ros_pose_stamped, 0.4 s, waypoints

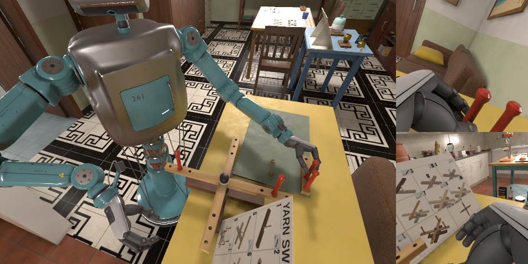R 520 -206 141, 40 65 -64, 85 -52 0, 39, tips 15 20 124, 21 74 125, 4 74 125. L 657 357 74, 73 -55 -40, -60 -80 0, 11, tips 15 -33 125, 21 -58 126, 4 -59 126. Base. Camera 759 -207 678, -60 41 -69, 59 81 -4
right_pose: {position: {x: 0.5196, y: -0.2061, z: 0.1407}, orientation: {x: -0.791, y: -0.442, z: -0.369, w: 0.208}}
right_gripper: {position: 0.0391}
right_thumb: {thumb_x: 0.0150, thumb_y: 0.0200, thumb_z: 0.1243}
right_index: {index_x: 0.0207, index_y: 0.0743, index_z: 0.1252}
right_middle: {middle_x: 0.0040, middle_y: 0.0740, middle_z: 0.1249}
left_pose: {position: {x: 0.6572, y: 0.3570, z: 0.0737}, orientation: {x: 0.794, y: -0.262, z: 0.520, w: 0.174}}
left_gripper: {position: 0.0105}
left_thumb: {thumb_x: 0.0152, thumb_y: -0.0332, thumb_z: 0.1252}
left_index: {index_x: 0.0208, index_y: -0.0583, index_z: 0.1264}
left_middle: {middle_x: 0.0038, middle_y: -0.0591, middle_z: 0.1262}
base: {forward: 0.0000, left: 0.0000, turn_left: 0.000}

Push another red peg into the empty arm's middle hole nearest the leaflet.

right_gripper: {position: 0.0390}
right_thumb: {thumb_x: 0.0149, thumb_y: 0.0201, thumb_z: 0.1243}
right_index: {index_x: 0.0207, index_y: 0.0748, index_z: 0.1252}
right_middle: {middle_x: 0.0040, middle_y: 0.0741, middle_z: 0.1249}
left_pose: {position: {x: 0.6570, y: 0.3568, z: 0.0818}, orientation: {x: 0.796, y: -0.261, z: 0.518, w: 0.172}}
left_gripper: {position: 0.0000}
left_thumb: {thumb_x: 0.0172, thumb_y: -0.0512, thumb_z: 0.1187}
left_index: {index_x: 0.0199, index_y: -0.0476, index_z: 0.1217}
left_middle: {middle_x: 0.0048, middle_y: -0.0540, middle_z: 0.1234}
base: {forward: -0.0001, left: 0.0000, turn_left: 0.000}
